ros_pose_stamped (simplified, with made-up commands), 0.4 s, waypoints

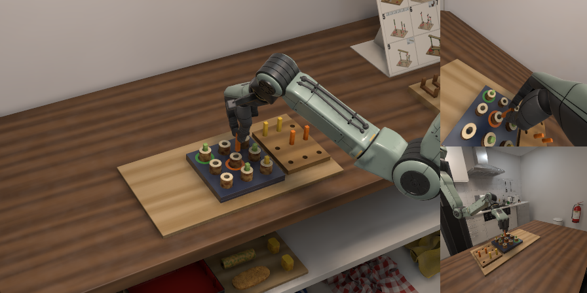R 584 233 125, 0 0 -100, 99 -11 0, 0, tips 19 41 149, 22 66 151, 8 53 81, -13 50 71. Camera -551 975 1174, 66 -41 -63, -50 -87 3
pose: {position: {x: 0.5837, y: 0.2329, z: 0.1253}, orientation: {x: 0.744, y: 0.669, z: -0.002, w: 0.000}}
gripper: {position: 0.0000}
thumb: {thumb_x: 0.0193, thumb_y: 0.0409, thumb_z: 0.1485}
index: {index_x: 0.0219, index_y: 0.0656, index_z: 0.1505}
middle: {middle_x: 0.0078, middle_y: 0.0527, middle_z: 0.0805}
ring: {ring_x: -0.0132, ring_y: 0.0502, ring_z: 0.0708}

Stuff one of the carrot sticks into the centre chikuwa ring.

pose: {position: {x: 0.5835, y: 0.2367, z: 0.1175}, orientation: {x: 0.743, y: 0.669, z: 0.000, w: -0.001}}
thumb: {thumb_x: 0.0203, thumb_y: 0.0462, thumb_z: 0.1467}
index: {index_x: 0.0228, index_y: 0.0599, index_z: 0.1487}
middle: {middle_x: 0.0078, middle_y: 0.0527, middle_z: 0.0804}
ring: {ring_x: -0.0131, ring_y: 0.0502, ring_z: 0.0707}
